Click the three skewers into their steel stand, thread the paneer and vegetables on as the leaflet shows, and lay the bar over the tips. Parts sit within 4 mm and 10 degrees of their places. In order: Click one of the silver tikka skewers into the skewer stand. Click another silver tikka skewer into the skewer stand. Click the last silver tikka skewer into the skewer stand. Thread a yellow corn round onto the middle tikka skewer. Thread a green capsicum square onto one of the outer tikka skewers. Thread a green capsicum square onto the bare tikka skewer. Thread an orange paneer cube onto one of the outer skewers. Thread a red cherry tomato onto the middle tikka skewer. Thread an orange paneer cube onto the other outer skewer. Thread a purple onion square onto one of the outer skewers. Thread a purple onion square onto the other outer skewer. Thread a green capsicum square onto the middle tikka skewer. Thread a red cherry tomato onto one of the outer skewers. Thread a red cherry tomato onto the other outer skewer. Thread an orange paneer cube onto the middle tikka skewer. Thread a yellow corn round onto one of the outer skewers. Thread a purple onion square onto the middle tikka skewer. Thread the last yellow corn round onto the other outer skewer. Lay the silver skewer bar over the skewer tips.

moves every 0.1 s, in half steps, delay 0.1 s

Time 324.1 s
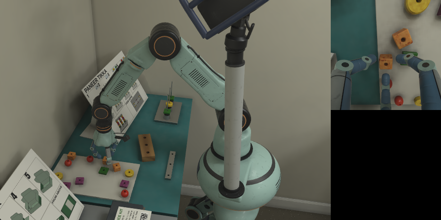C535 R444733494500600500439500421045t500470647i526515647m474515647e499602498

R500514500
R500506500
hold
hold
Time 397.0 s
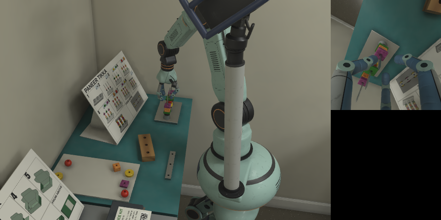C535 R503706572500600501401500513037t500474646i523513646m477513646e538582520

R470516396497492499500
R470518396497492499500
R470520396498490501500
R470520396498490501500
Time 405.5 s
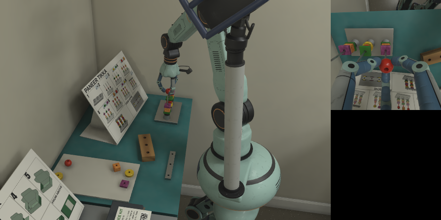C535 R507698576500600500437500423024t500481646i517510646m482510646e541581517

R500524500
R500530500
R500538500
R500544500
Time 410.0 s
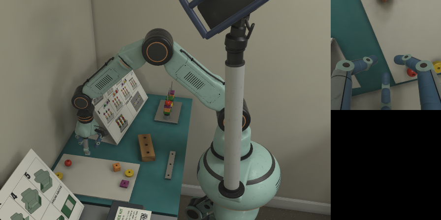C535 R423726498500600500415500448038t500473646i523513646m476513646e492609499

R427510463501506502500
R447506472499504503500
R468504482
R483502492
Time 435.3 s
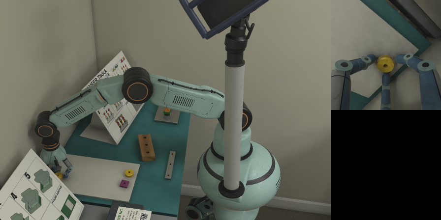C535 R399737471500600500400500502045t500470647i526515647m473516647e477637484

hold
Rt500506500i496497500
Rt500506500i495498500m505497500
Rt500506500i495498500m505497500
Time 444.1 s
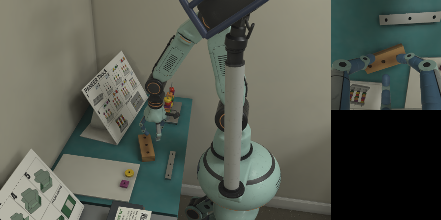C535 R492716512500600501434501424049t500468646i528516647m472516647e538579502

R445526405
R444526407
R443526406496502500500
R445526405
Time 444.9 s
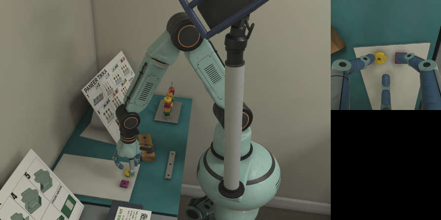C535 R469726472501600501433501426049t500468646i528516647m472516647e514590488

R487506472
R494504487
hold
hold
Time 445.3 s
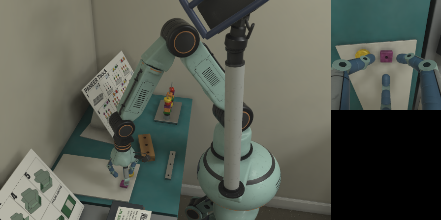C535 R466728465500600500432501426049t500468646i528516647m472516647e510593485

hold
R501512502
R503524501
R502532499
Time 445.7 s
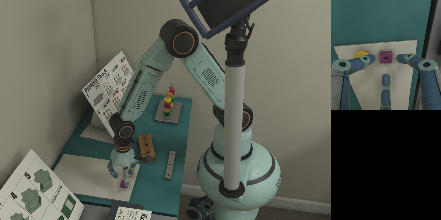C535 R466730465500600500432500426049t500468646i528516647m472516647e510593485

R500534500
R500526500
R500514500
R500506500
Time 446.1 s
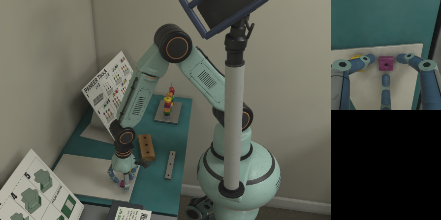C535 R466736465500600500432500426049t500468646i528516647m472516647e505597483

hold
R500500500
Rt500505500i496498500m504497500
hold
Ri496498500m504497500
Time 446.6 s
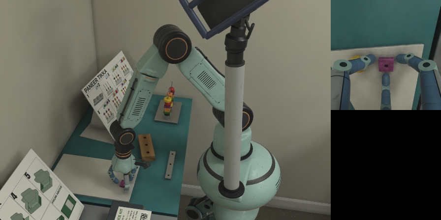C535 R466737465500600500433500426044t500470646i526515647m474515647e505597483

Rt500504500i496498500m504498500
Rt500504500i496497500m505498500
Rt500504500i496497500m505498500
Rt500499500i500499500m504497500
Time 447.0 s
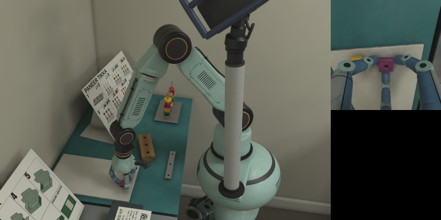C535 R466737465500600500433500426035t500475647i522513647m479512647e505597483

Rt500501499i498499499m501499499
Rt500505498i494496497m505497497
Rt500509497i490494496m508496496
Rt500507498i491495497m507496497
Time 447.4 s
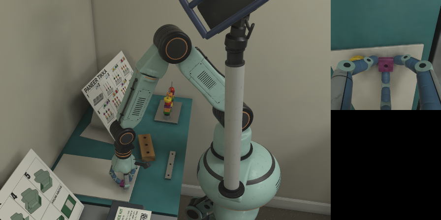C535 R466737465500600500433500426033t500475646i522513646m481511646e505597483

Ri492495497
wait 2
R500498500i493494497
R500494500
R500490500
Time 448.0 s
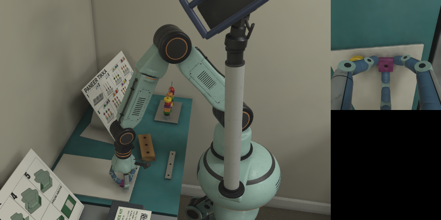C535 R466736465500600500433500426032t500476646i521513646m481511646e505597483

R501486502
R506474513
R510462527500498500500
R518454550
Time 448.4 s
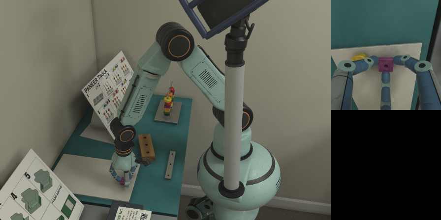C535 R467733466500600500433500426032t500475646i521512646m481511646e508595484

R524450572
R530452585
R530456590t500508497i491493496m508496497
R531458591502498499500t500509497i490492496m509496497
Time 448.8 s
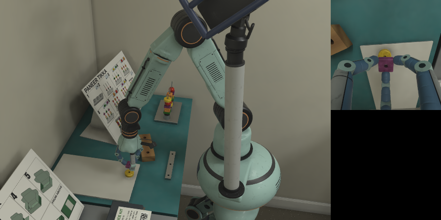C535 R472722480500600500433499426032t500475646i521512646m481511646e519587493

R532460593i489492495
R532462593
R531464594m508495496
R532466596502498499500
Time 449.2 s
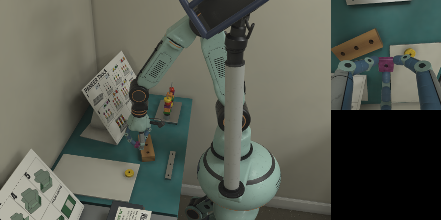C535 R479713500500600499434499425031t500476646i521512647m482511646e532581500

R532470596
R531470599
R531472599
R531474599503498498500
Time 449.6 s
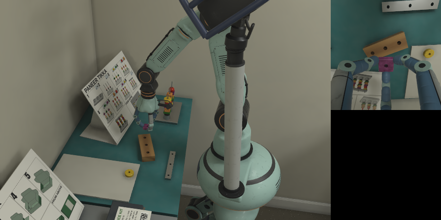C535 R486706521500600499435499424031t500476646i521512647m482511646e541578503

R533476597
R533478597
R532480600502498499500
R532482600
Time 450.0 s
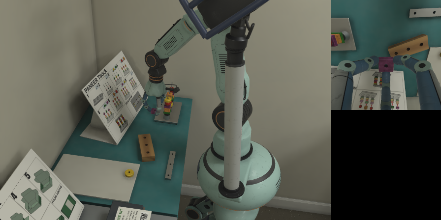C535 R493701542500600499435499424031t500476646i521512646m482511646e544578505

R532486600
R533488602
R533492602
R533494602503498498500
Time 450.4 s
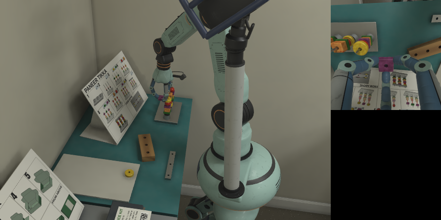C535 R500697564499600499436499423031t500476646i521512646m482511646e542579511

R531498599
R528504586
R523506571
R515504547
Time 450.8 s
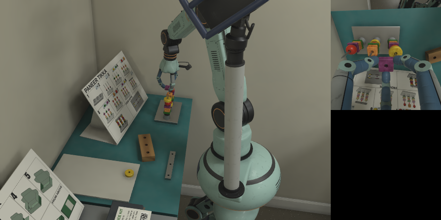C535 R508697585500600499437499423031t500476646i521512646m482511646e540583522

R507504526t500508497i491492496m505496498
R503502512t500507497i492493496m504497498
Rm503497499
hold
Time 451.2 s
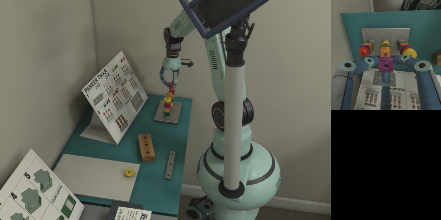C535 R510697592500600500437500423031t500476646i522512647m482511646e539584527

hold
R500506500
R500512500
R497516499i492493496m505497498
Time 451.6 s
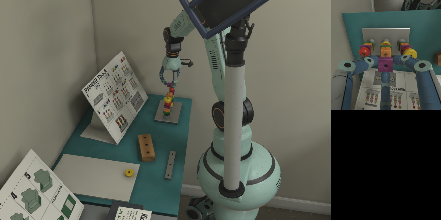C535 R510698592500600500437500423031t500476646i521512646m481511646e539585527

R497518499
R500524500
R501528502t500508497i491492496m506497497
R500528500
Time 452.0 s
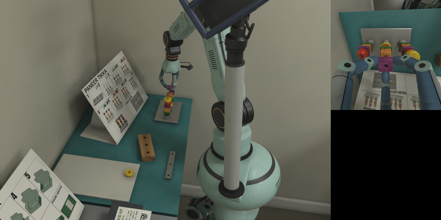C535 R510702592500600500437500423031t500476646i521512646m481511646e538586529

R500526500
R502520499t500509497m506496498
R500512500t500507498i493494497m505497499
Rt500502499i497498499m502499499
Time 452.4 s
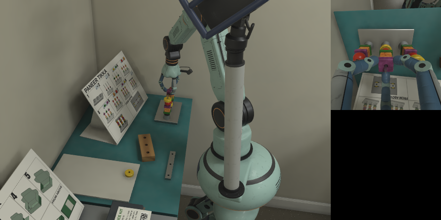C535 R510708592500600500437500423031t500476646i521512646m481511646e536587532

Rt500499500i501500500m499501500
Rt500497500i503501500m497502500
Rt500495500i504502500m496503500
hold
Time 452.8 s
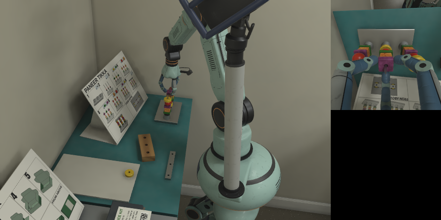C535 R510708592500600500437500423035t500474647i523513647m480512646e536588532

Rt500498500m496502500
Ri501501500m496502500
hold
hold
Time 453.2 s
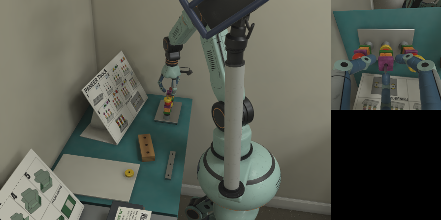C535 R510708592500600500437500423043t500470647i526515647m476514646e536588532

Rt500499500
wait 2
R500488500
R500474496
R502466480
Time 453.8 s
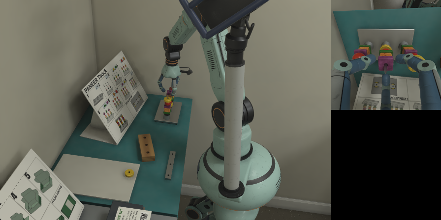C535 R510707592500600500437500423045t500469647i526515647m474515646e537587531

R502466458
R497476428
R493490405
R490504398498500501500
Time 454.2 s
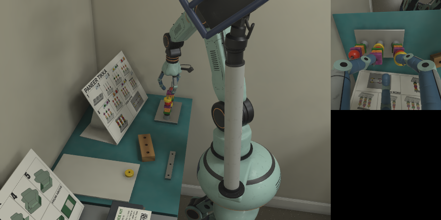C535 R509701583500600501436501423045t500469647i526515647m474515646e540582522

R486514395
R482520396
R477524396
R474526398
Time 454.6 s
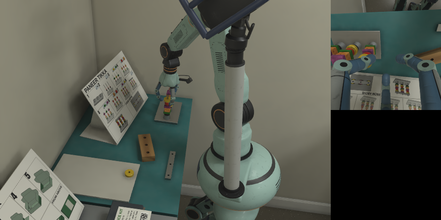C535 R506703560500600501436501423045t500469647i526515647m474515646e544578510

R472526399
R468528400
R463530400
R462532401
